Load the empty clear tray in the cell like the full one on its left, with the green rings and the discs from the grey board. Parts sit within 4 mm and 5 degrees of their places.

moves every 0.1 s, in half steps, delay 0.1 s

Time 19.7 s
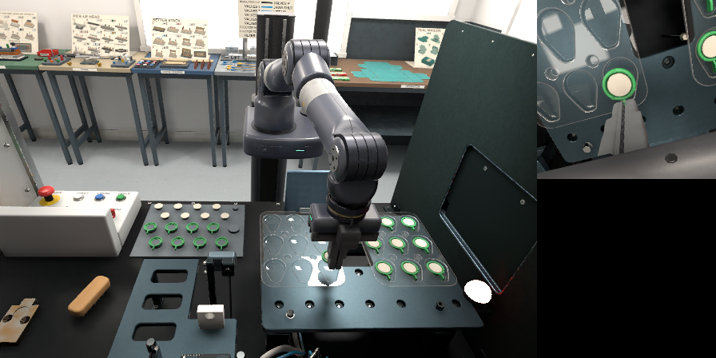C534 R534620352500600500600500502001e523547435

R498528502
R498520502
R498512502
hold
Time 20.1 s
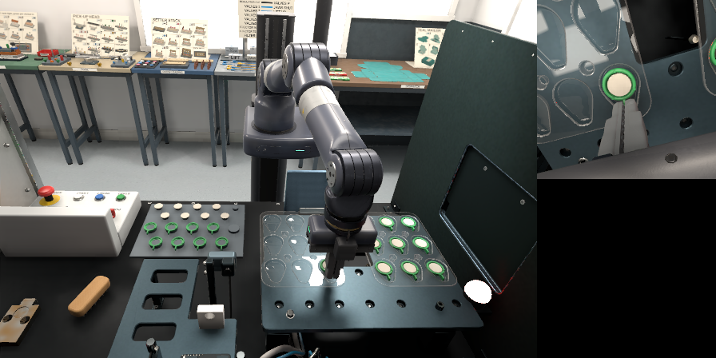C534 R534626352500600500600500502001e523548434

hold
R500498502
hold
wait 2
R498498502500500500512
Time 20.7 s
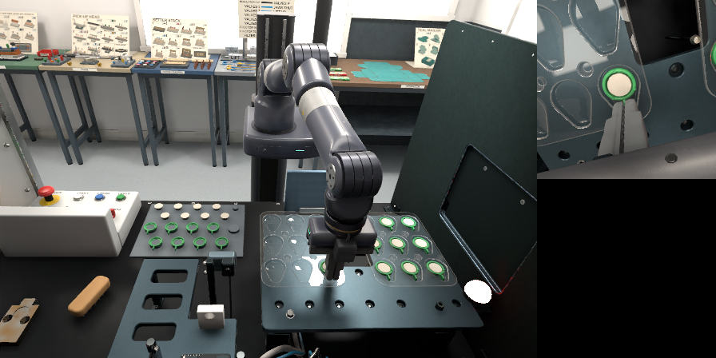C534 R534626352500600500600500502001e523548434

R498496502
hold
hold
hold
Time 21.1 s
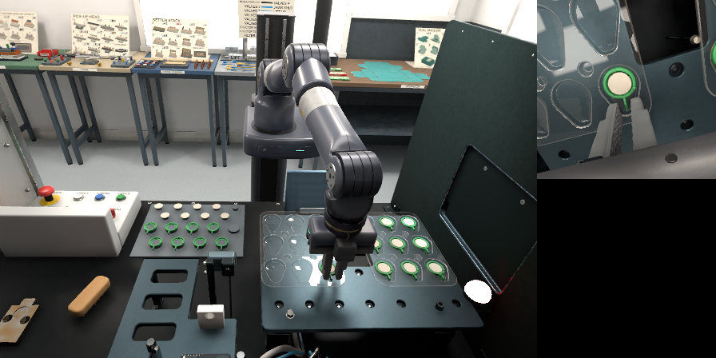C534 R534626352500600500600500502013e523548434

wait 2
R491482511500500500522
R482466525
R461462551
R445474574
